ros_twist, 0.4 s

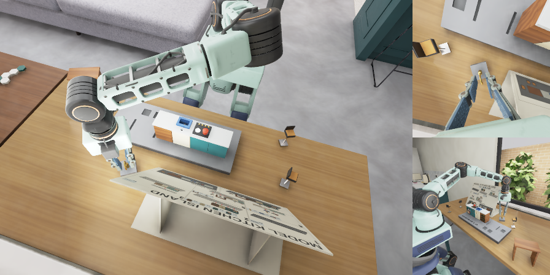R 548 -165 64, 0 0 -100, -55 83 0, 24. Base. Camera 760 115 679, -52 -10 -85, -29 96 6

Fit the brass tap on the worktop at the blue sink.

twist: {linear: {x: 0.001, y: 0.000, z: -0.006}, angular: {x: 0.01, y: 0.00, z: 0.02}}
gripper: {position: 0.000}
cmd_vel: {linear: {x: 0.000, y: 0.000}, angular: {z: 0.000}}
